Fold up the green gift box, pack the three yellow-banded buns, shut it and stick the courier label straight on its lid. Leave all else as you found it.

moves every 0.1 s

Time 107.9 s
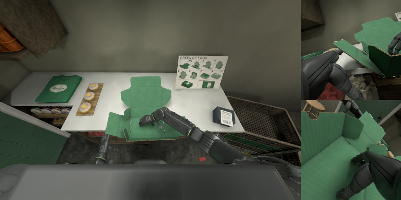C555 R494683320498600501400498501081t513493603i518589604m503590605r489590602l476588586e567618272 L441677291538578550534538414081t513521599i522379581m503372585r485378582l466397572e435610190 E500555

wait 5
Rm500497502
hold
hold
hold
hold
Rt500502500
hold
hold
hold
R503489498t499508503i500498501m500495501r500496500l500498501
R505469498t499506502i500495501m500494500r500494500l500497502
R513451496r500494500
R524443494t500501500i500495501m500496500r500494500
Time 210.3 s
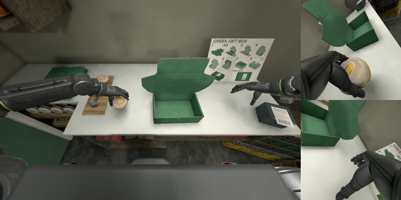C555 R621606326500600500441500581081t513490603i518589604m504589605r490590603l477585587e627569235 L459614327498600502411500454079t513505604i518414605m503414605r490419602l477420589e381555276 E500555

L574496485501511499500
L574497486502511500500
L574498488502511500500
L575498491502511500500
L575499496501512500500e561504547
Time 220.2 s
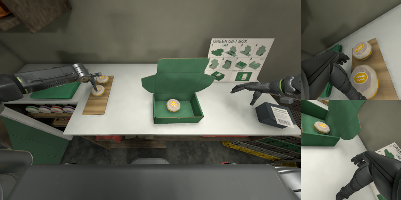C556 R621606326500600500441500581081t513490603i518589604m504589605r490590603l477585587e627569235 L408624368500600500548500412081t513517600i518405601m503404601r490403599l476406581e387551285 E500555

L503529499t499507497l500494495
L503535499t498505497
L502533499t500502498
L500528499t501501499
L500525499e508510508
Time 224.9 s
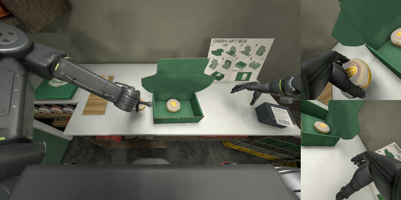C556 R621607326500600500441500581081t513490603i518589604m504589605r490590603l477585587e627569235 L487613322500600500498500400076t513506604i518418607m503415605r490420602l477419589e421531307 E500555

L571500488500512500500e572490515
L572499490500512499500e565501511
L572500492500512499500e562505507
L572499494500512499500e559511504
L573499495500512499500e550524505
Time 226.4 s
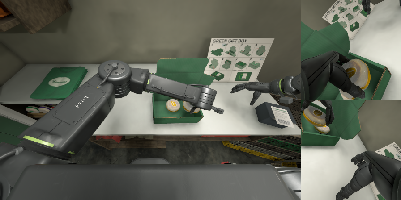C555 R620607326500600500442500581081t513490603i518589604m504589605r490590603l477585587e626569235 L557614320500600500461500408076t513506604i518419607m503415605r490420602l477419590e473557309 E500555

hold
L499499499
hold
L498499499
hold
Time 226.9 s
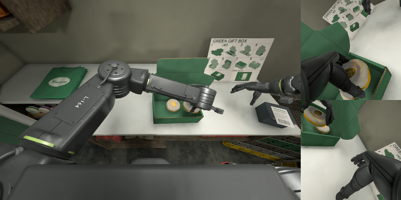C555 R620607326500600500441500581081t513490603i518589604m504589605r490590603l477585587e626569235 L557614320500600500461500408076t513506604i518419607m503415605r490420602l477419590e473557309 E500555

L498499499
hold
hold
L499515505e500524497
L499533510e499545493
L499548509e498559488
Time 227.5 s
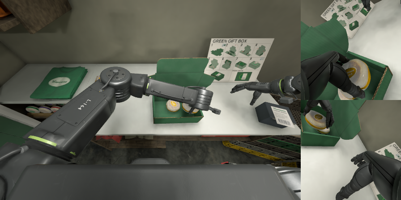C555 R620607326500600500442500581081t513490603i518589604m504589605r490590603l477585587e626569235 L557619322500600500461500408076t513506604i518419607m503415605r490420602l477419590e472563309 E500555

L498554506e499560484
L498551501e500553482
L499544499e500545482
L498535498e500537483
L498528498
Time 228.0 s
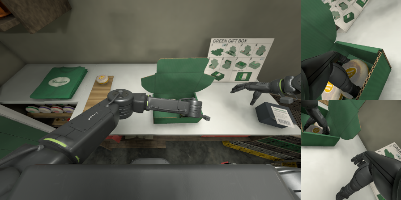C555 R620607326500600500441500581081t513490603i518589604m504589605r490590603l477585587e626569235 L557637323500600500461500408076t513506604i518419607m503415605r490420602l477419590e472583302 E500555

L498518499
hold
hold
hold
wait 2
Lt500500501i500496499m500499500r500499500l500499500
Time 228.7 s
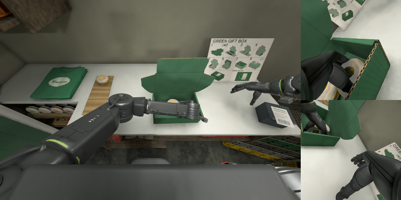C555 R620607326500600500441500581081t513490603i518589604m504589605r490590603l477585587e626569235 L557641323500600500461500408076t513506604i518419607m503415605r490420602l477419590e471587300 E500555

Lt500503499i500493497m500496499r500494500l500495498
Lt500507497i500490496m500492498r500489499l500494496
Lt500506497i500491496m500492498r500489498l500490494
Lt500505498i500492496r500492498
Lt501503498i500494497
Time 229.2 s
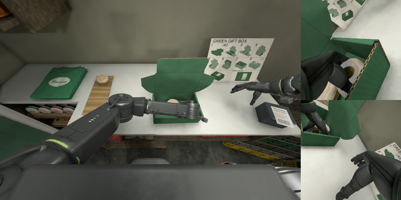C555 R620607326500600500441500581081t513490603i518589604m504589605r490590603l477585587e626569235 L557641323500600500461500408081t513514601i518410604m503407603r490407600l477410584e471587300 E500555

Lt500506497i500503501m500501500r500503502l500503502
Lt500505497i500506502m500502501r500508502l500507504
Lt499508495i500497498m500499500r500499500l499500500
Lt500502499i500492497m500499500r500496498l500496497
Ll500495497
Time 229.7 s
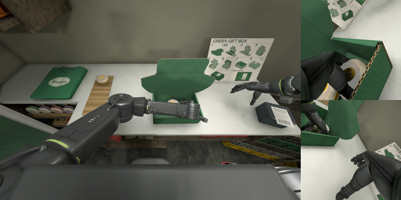C556 R620607326500600500441500581081t513490603i518589604m504589605r490590603l477585587e626569235 L557641323500600500461500408081t512521597i517412604m503407603r490408601l476410584e471587300 E500555

hold
hold
Lt500499500
Lt500497501
Lt500496502
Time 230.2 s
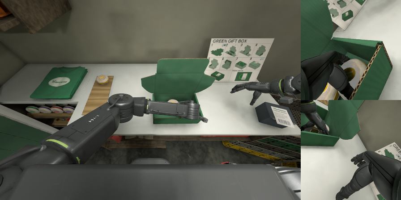C555 R620607326500600500441500581081t513490603i518589604m504589605r490590603l477585587e626569235 L557641323500600500461500408081t513518599i517407603m503407603r490406600l476408583e471587300 E500555

hold
Li500505502m500502501r500505502l500504502
L499492499t500499501i500498499m500499500r500499500l500499499
L499479499m500499500r500499500l500499499
L499462499i500497498
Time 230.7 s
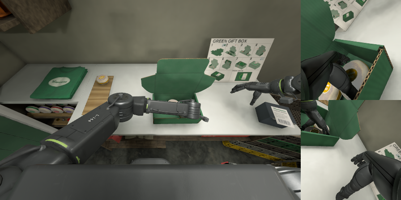C555 R620607326500600500441500581081t513490603i518589604m504589605r490590603l477585587e626569235 L557638323500600500461500408081t513515601i517407603m503406603r490406600l476408583e471586301 E500555

L499446498i500498498e499469515
L492441495e495451522
L479446491500499500500i500498499e486438526
L461459489500498501500e473437525
L444473489500497501500e460445521
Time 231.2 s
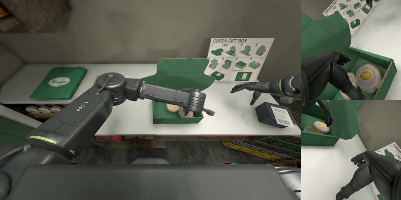C555 R620607326500600500441500581081t513490603i518589604m504589605r490590603l477585587e626569235 L550618321501600501462501408081t513515601i517409603m503406603r490406600l476408583e467569309 E500555

L433484490499496501500e450446517
Re501497501 L428491492499495501500e448446511
L425494493499495501500e450442505
L424496494499495501500e451443499
L424497496498495501500e448452494
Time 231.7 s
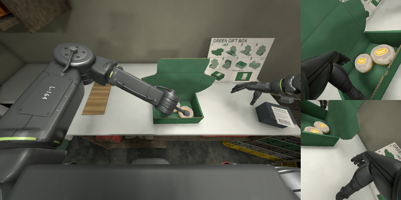C556 R621606326500600500441500581081t513490603i518589604m504589605r490590603l477585587e627569235 L523614318501600502467502406081t513515601i517409604m503406603r490406600l476408583e447547314 E500555

L424498497498494501500e446457490
L424498500498494501500e442468486
L424499503499494501500e438478482
L426500509499494500500e432492477
L428501516499494500500e430500472
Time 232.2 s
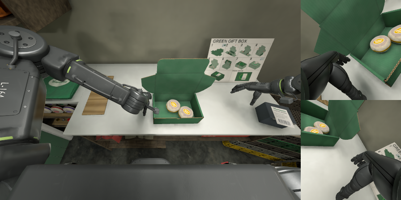C555 R621607326500600500441500581081t513490603i518589604m504589605r490590603l477585587e627569235 L494614321501600500474501403081t513515601i517409604m503406603r490406600l476408583e423536309 E500555

L431502524499494501500e435502469
L435502532500493501500
L439502539500493501500e450510469
L442503544500493500500
L445503548500494500500
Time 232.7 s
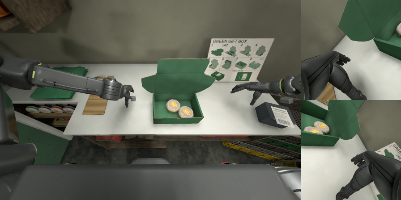C555 R621607326500600500441500581081t513490603i518589604m504589605r490590603l477585587e627569235 L470615335500600499482499402081t513515601i517409603m503406603r490406600l476408583e400538297 E500555

L447504551501494500500e473514479
L448504552501495500500
L449504553501495500500
L450504554501495500500
L450504554501495501500
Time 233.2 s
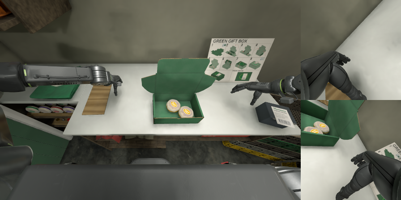C555 R621606326500600500442500581081t513490603i518589604m504589605r490590603l477585587e627569235 L451617356501600499489499401081t513515601i517409603m503406603r490406600l476408583e393542291 E500555

L450504554e502510504
L449504553501497500500e505512507
L448505551501498500500
L446506549
L446507548
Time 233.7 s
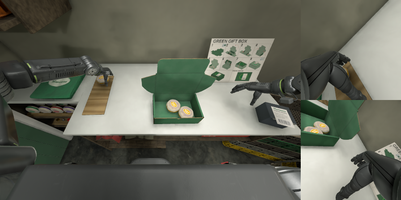C556 R621607326500600500442500581081t513490603i518589604m504589605r490590603l477585587e627569235 L431620377500600499492499400081t513515601i517409603m503406603r490406600l476408583e395546293 E500555

L446508547
L445510548
L445511548
L455511538
L471508523
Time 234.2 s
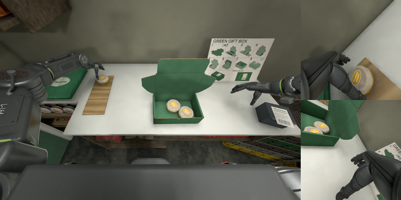C556 R621606326500600500442500581081t513490603i518589604m504589605r490590603l477585587e627569235 L411623396500600499492499400081t513515601i517409603m503406603r490406600l476408583e404557300 E500555

hold
L496502502
hold
hold
hold
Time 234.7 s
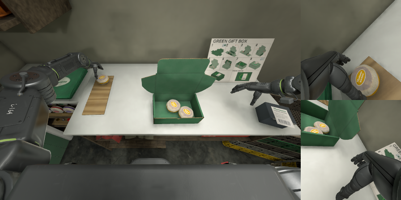C556 R621606326500600500441500581081t513490603i518589604m504589605r490590603l477585587e627569235 L408624397500600500492500400081t513515601i517409604m503406603r490406600l476408583e408560303 E500555

L501515499t500504498i501493496m500496497r500496497l500496497
L502529499t501508495i501486492m500492494r500492494l500492494
L502535499t501508495r500492495
L501533499t499505497i500491494
L500529498t499502498i500495496
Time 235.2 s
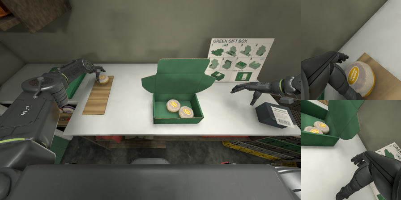C556 R621606326500600500442500581081t513490603i518589604m504589605r490590603l477585587e627569235 L409635398500600500492500400081t513523596i518399598m503398598r490398595l476401577e413567304 E500555

L500525498i500497497
L500518497i500497497
Li500497497
Li500497497
Li500497497
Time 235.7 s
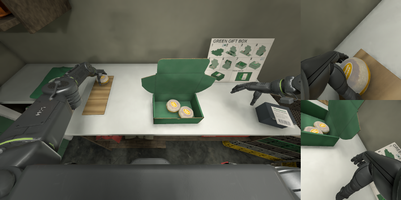C556 R621607326500600500441500581081t513490603i518589604m504589605r490590603l477585587e627569235 L409640398500600500492500400081t513523596i517399598m503398597r490397595l476401577e422573306 E500555

Li500497497
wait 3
Lt500496503i500514507m500505504r500506504l500505504
Lt500489507m500511507r500512507l500510508
Lt500489507m500512507r500513507l500510508
Lt500491504m500506503r500505503l500505504
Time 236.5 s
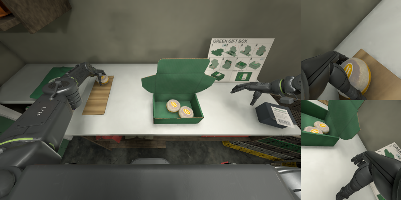C556 R621607326500600500441500581081t513490603i518589604m504589605r490590603l477585587e627569235 L409640398500600500492500400081t513515601i517412605m503407604r490408601l476409584e422573306 E500555

Lt500494502m500505501r500504501l500504503
Lt500493503i500502501m500500499r500506500l501506503
Lt500493502i500503501
Lt500493502i500503501m500499500r500504500l500503502
Li500503501m500501501r500502500
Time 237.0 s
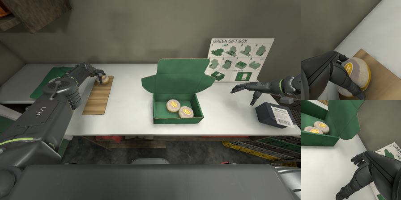C556 R621607326500600500441500581081t513490603i518589604m504589605r490590603l477585587e627569235 L409640398500600500492500400081t512508604i517415605m503410604r490415602l477416588e422573306 E500555

hold
hold
Lt500496501i500503500m500501500r500502500l500501501
Lt500498501m500501501
Lm500502501r500503500l500502501
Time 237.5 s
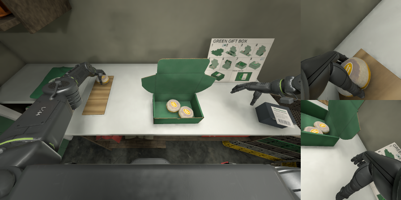C556 R621607326500600500441500581081t513490603i518589604m504589605r490590603l477585587e627569235 L409640398500600500492500400078t512505605i517418606m503411605r490418602l476418589e422573306 E500555

L500492498l500501501
L500479498m500501500
L501462497t500499500
L502446493e455454486
R499499498 L510444482e452446480
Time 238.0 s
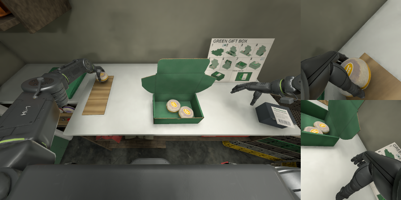C556 R621606325500600500441500581081t513490603i518589604m504589605r490590603l477585587e627569235 L409631398499600500492500400078t512506605i517418606m503413606r490419602l476419589e412565303 E500555

L522454465r500502500e450443473
L533469449l500501500
L540480440499501499500
L544487437
L547490437e472487470
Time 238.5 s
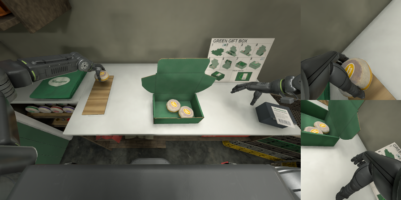C556 R621606326500600500441500581081t513490603i518589604m504589605r490590603l477585587e627569235 L421618381499600501492501400078t512506604i517418606m503413606r490420602l477420590e394546292 E500555

L548491439499502499500
L549491441
L550492442
L551493442499502499500
L552494444
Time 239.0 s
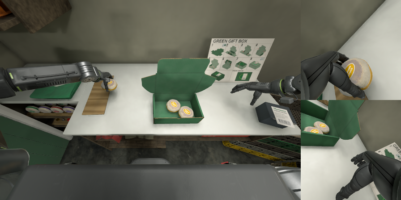C555 R621606326500600500441500581081t513490603i518589604m504589605r490590603l477585587e627568235 L440615358499600500490500400078t512506604i517418606m503413606r490421602l476420590e387545284 E500555

L553495445e505499506
L554496447500502500500e509498512
L556496448e516497520
L558496450500502500500e524499527
L560496453499502500500e535495535
